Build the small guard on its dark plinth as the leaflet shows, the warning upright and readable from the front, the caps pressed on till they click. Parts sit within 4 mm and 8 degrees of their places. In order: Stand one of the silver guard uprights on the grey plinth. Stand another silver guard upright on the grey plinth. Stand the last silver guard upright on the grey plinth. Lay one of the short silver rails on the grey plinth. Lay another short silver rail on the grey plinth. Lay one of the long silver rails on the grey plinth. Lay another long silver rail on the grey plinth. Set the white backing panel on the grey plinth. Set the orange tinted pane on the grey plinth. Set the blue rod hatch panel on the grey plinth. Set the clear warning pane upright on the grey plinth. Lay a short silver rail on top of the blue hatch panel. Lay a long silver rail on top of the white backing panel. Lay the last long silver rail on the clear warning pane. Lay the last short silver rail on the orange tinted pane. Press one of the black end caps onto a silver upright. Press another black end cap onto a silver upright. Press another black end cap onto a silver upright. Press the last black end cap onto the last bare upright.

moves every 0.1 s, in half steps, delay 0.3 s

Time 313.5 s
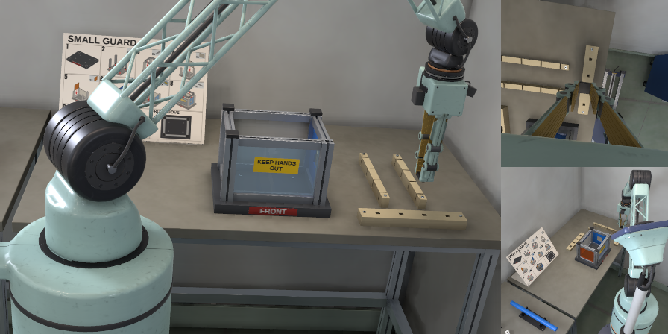C526 R622683646503600501508501400029e545525597

R403446506
R403450506
R403452506498498506500
R402456507
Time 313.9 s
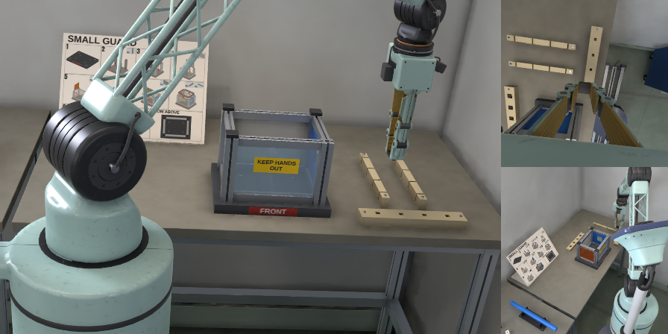C526 R601671648503600501508501400029e529511594

R412462507
R426470504
R447490502
R467508501
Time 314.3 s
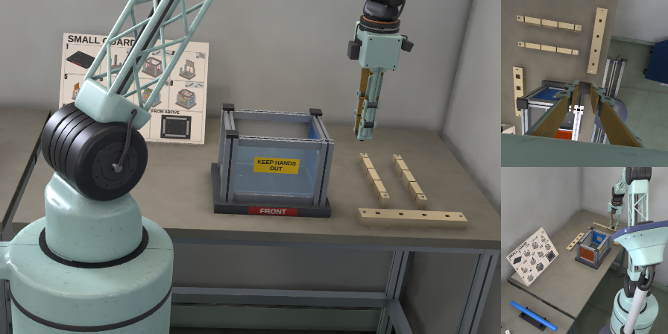C526 R580661649502600501508500400029e512500591

R486518502
R494516501
hold
hold
